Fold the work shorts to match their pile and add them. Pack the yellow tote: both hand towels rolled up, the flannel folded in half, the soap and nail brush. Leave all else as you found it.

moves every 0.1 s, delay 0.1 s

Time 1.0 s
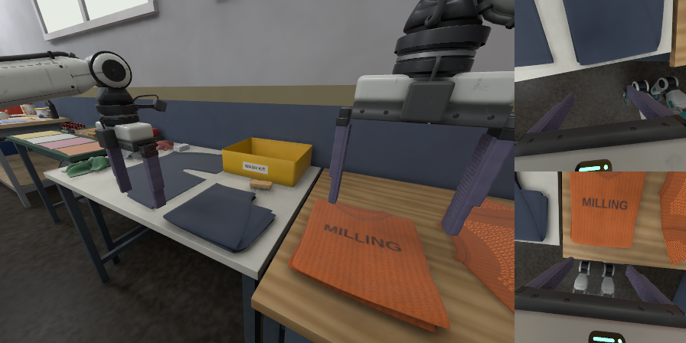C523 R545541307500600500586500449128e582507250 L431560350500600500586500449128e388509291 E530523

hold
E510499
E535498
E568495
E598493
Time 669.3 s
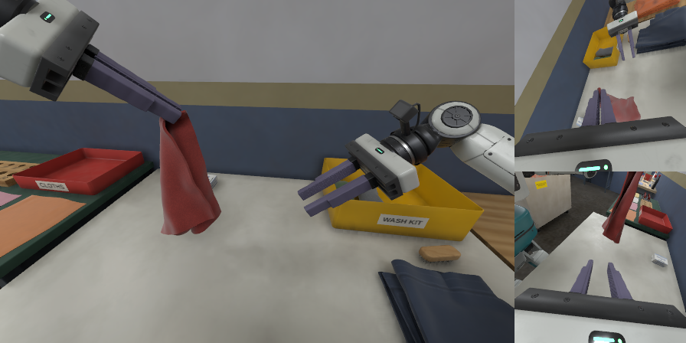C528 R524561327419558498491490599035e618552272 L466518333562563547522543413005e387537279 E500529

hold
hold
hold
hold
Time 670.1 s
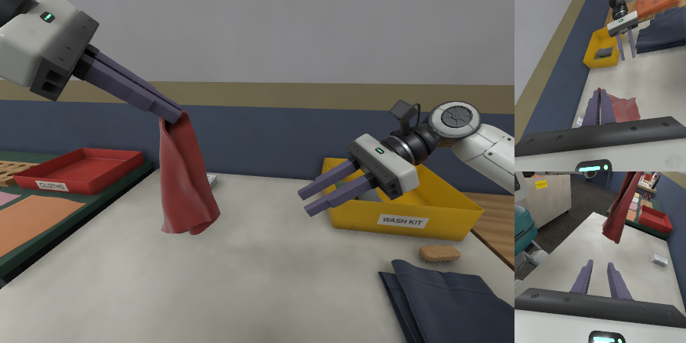C528 R524561327419558498491490599035e618552272 L466518333562563547522543413005e387537279 E500529

hold
hold
hold
hold
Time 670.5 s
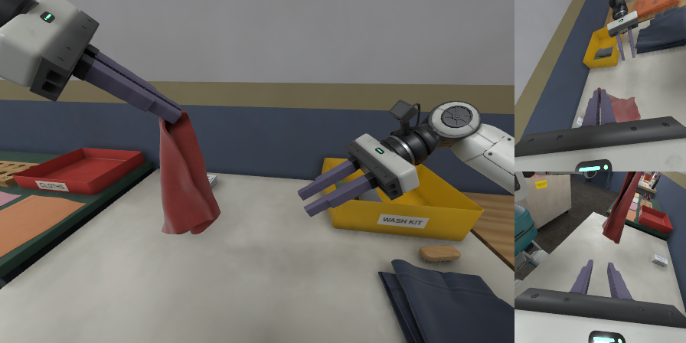C528 R524561327419558498491490599035e618552272 L466518333562563547522543413005e387537279 E500529

hold
hold
hold
hold
R495501501499499502500 L501500499500505500500
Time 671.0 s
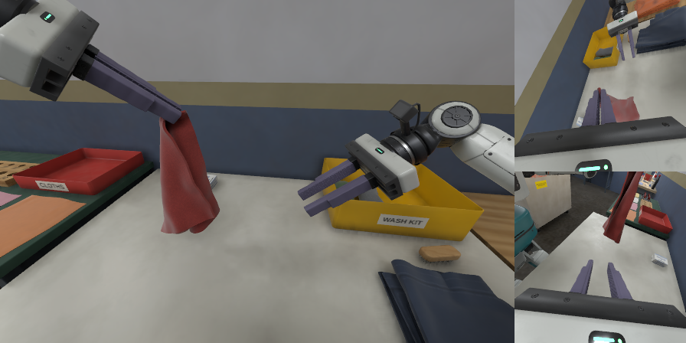C528 R524561327419558498491490599035e618552272 L466518333562563547522543413005e387537279 E500529

R489503503498498504500 L502500499500509500500
R486504504498497504500 L503500499500511500500
R486504503498497504500 L503500499500511500500
R486504503498498504500 L503500498500511500500
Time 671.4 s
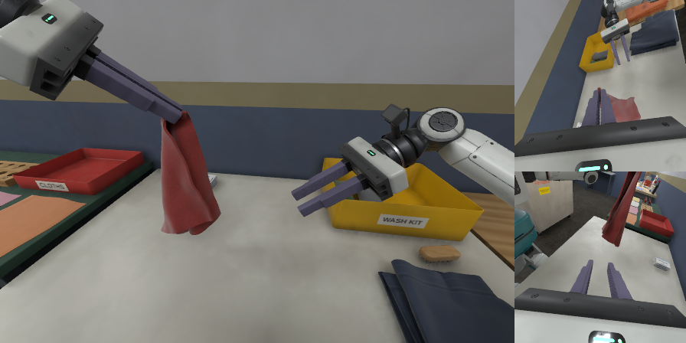C528 R520562328416554495488492599035e615554274 L467518333567563540512543411005e388538280 E500529

R487503503498498504500e492504507 L503500498500511500500
R487503503498498504500e492503507 L503500498500511500500
R487503504498498504500e491505507 L503500498500511500500
R486504503497498504500e490507507 L502500498500511500500
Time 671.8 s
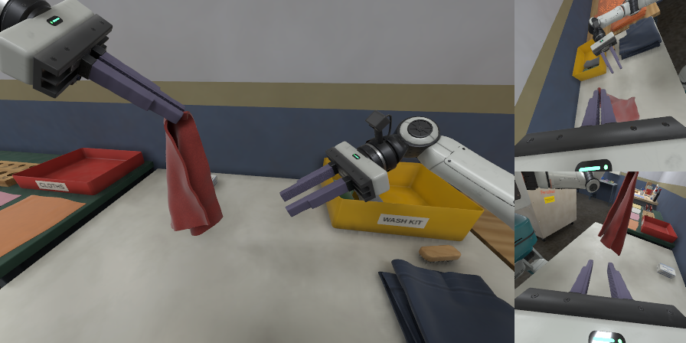C528 R514563329413549490485494599035e612557278 L468518332573563528497543410005e390538283 E500529

R487504503497498504500e490506507 L502500498500511500500
R487504503498498504500 L502500498500511500500
R487503504498498504500 L502499498501510500500
R486503504498498504500 L502499498501510500500
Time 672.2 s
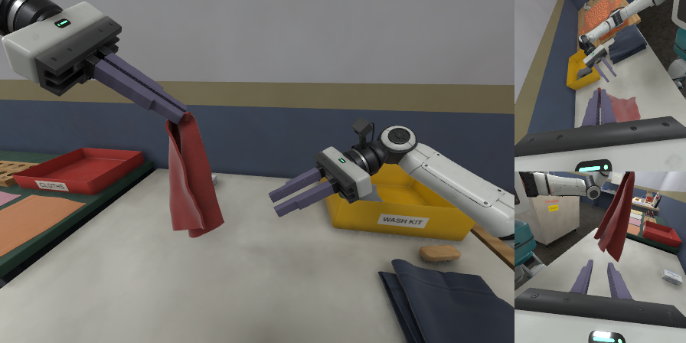C528 R508565331411543485482497598035e607559281 L469518332577562515482543412005e394538286 E500529

R486503503498497505500 L502500498500511500500
R487503503498498505500 L502500498500511500500
R488503504498498504500 L502500498500511501500e507491503
R487503503498498504500 L502500498500511501500e505488501
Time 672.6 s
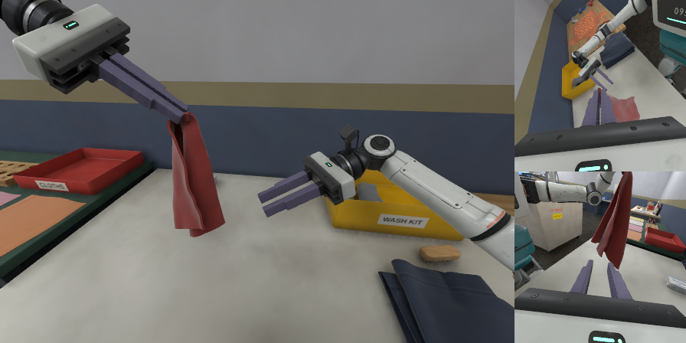C528 R502566332409536480478498598035e601563284 L470518331578562503468544416005e398537288 E500529

R487504502498498503500 L501500499500510500500e504487501
R492503502499499502500 L501500500500506500500
hold
L500500499
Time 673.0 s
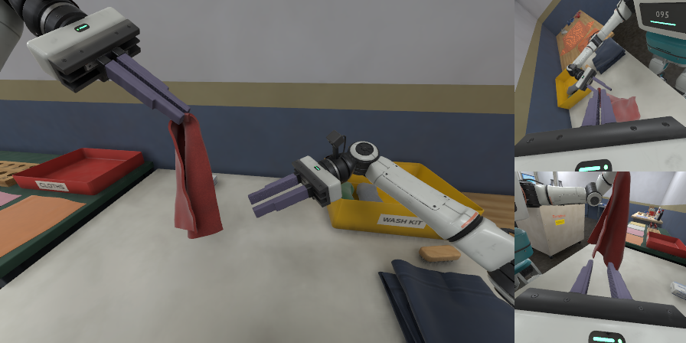C528 R497568333408532477476500597035e597565286 L471518330577563492457543421005e400532289 E500529

hold
hold
hold
hold
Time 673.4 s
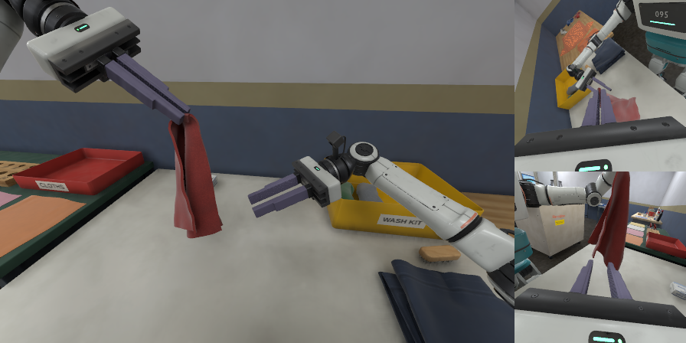C528 R497568333408531477476500597035e597565286 L471518330577563492457544421005e400532289 E500529

hold
hold
hold
hold
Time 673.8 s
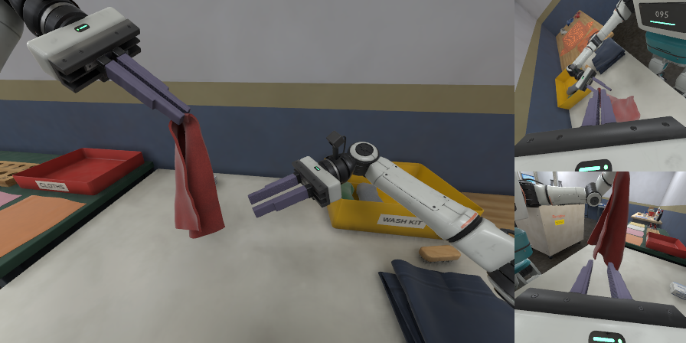C528 R497568333408531477476500597035e597565286 L471518330577563492457544421005e400532289 E500529

hold
hold
hold
hold
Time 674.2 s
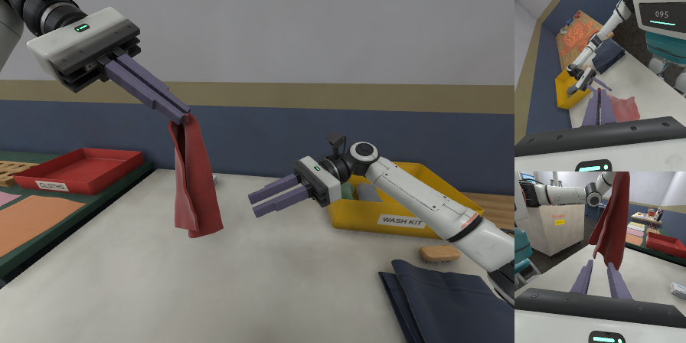C528 R497568333408531477476500597035e597565286 L471518330577563492457544421005e400532289 E500529

hold
hold
hold
hold
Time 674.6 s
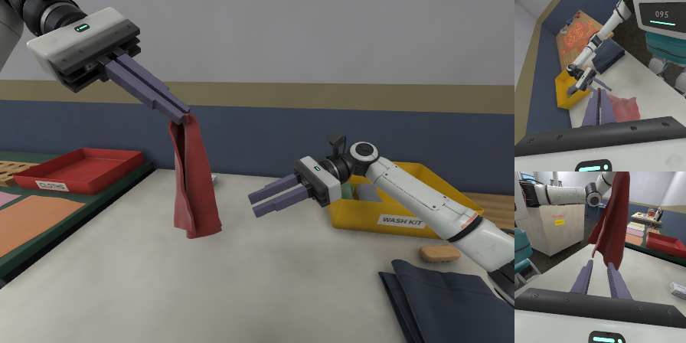C528 R497568333408531477476500597035e597565286 L471518330577563492457544421005e400532289 E500529

hold
hold
hold
hold
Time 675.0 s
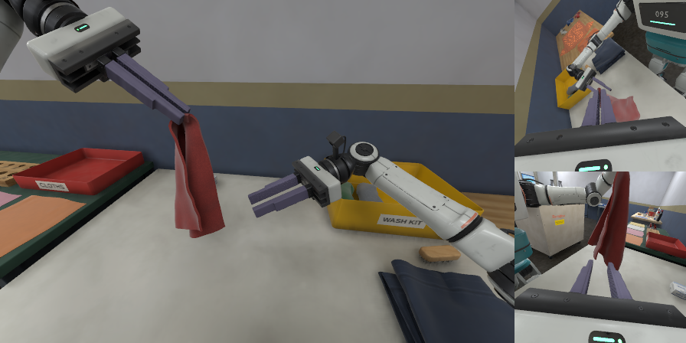C528 R497568333408531477476500597035e597565286 L471518330577563492457544421005e400532289 E500529

hold
hold
hold
hold
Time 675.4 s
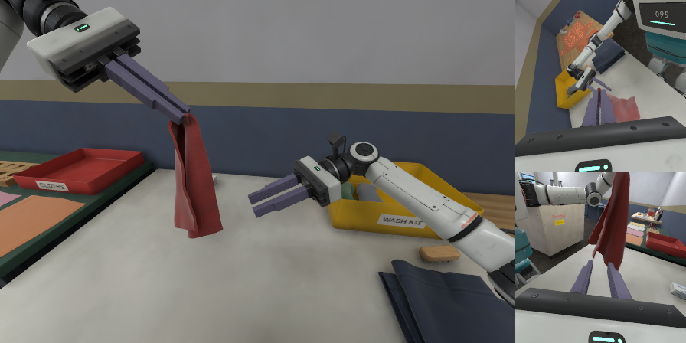C528 R497568333408531477476500597035e597565286 L471518330577563492457544421005e400532289 E500529

hold
hold
hold
hold
